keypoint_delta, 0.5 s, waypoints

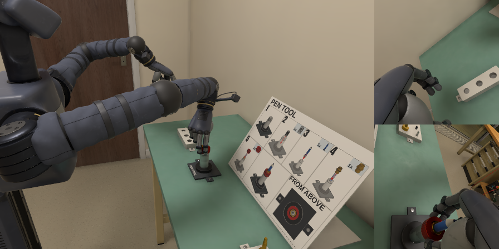R 65 468 791, 0 100 0, -29 0 -96, 32, tips 14 23 124, 24 70 125, 5 69 125, -10 43 56, -22 41 51. L -96 347 1066, 0 100 0, -95 0 -30, 50, tips 15 -14 124, 24 -79 126, 6 -79 125, -10 -40 66, -21 -39 59. Base. Camera 564, 0 43 90, 100 -1 0

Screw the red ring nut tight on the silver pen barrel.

R501500501467500508529500489t500495500i500505500m500505500r500500500l500500500 L500500500t500500499i500500500m500500501r500500499l500500500 B500500500
